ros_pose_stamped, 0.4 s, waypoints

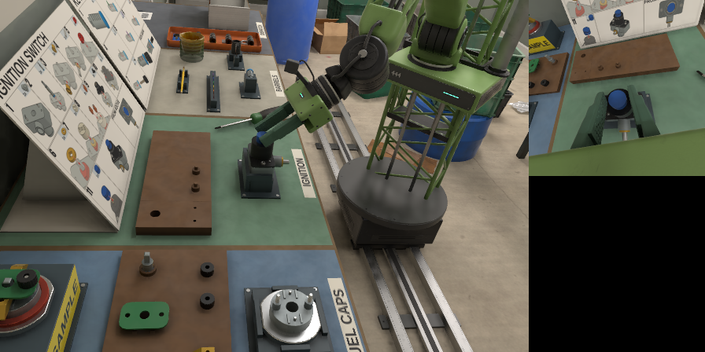R 1054 38 106, 64 -45 -62, -58 -82 0, 35. Base. Camera 1637 496 559, -65 -48 -59, -65 75 11
pose: {position: {x: 1.0538, y: 0.0376, z: 0.1063}, orientation: {x: 0.858, y: -0.273, z: 0.414, w: 0.133}}
gripper: {position: 0.0350}
base: {forward: 0.0000, left: 0.0000, turn_left: 0.000}

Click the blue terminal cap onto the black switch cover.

pose: {position: {x: 1.0277, y: 0.0567, z: 0.1516}, orientation: {x: 0.858, y: -0.273, z: 0.414, w: 0.133}}
